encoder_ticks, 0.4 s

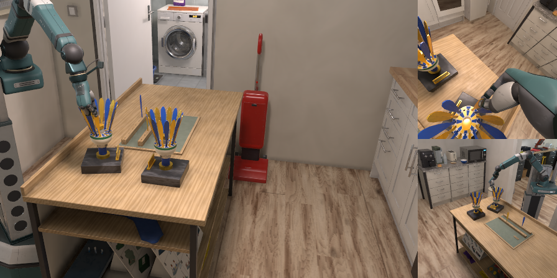R joints 84 39 83 42 49, 161 -608 268, 44 21 -88, -53 -73 -44, 0, tips 15 38 125, 17 51 125, 7 45 63. Torso joints 730. Base. Camera -400 -1989 882, 57 69 -45, 78 -62 3
3003,2490,2997,2523,2606,0,15,38,125,17,51,125,7,45,63,730,0,0,2048

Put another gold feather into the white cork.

3002,2491,2997,2523,2607,4,15,30,125,15,61,126,7,44,65,730,0,0,2048
